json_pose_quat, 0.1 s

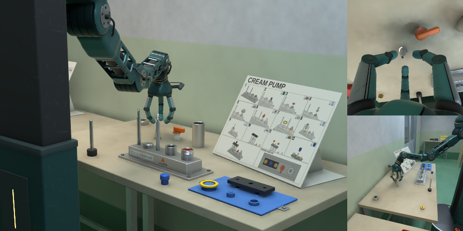R 643 232 929, 0 0 -100, -80 -60 0, 40, tips 0 -28 152, 24 14 153, -24 14 153. Base. Camera -905 -1094 1397, 76 62 -22, 63 -78 0
{"arm": {"position": [0.643, 0.232, 0.929], "rotation": [0.000, -0.895, 0.447, 0.000], "gripper": 0.040, "thumb": [0.000, -0.028, 0.152], "index": [0.024, 0.014, 0.153], "middle": [-0.024, 0.014, 0.153]}, "base": [0.000, 0.000, 0.000]}

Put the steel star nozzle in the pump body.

{"arm": {"position": [0.640, 0.238, 0.926], "thumb": [0.000, -0.028, 0.153], "index": [0.025, 0.014, 0.153], "middle": [-0.025, 0.014, 0.153]}}
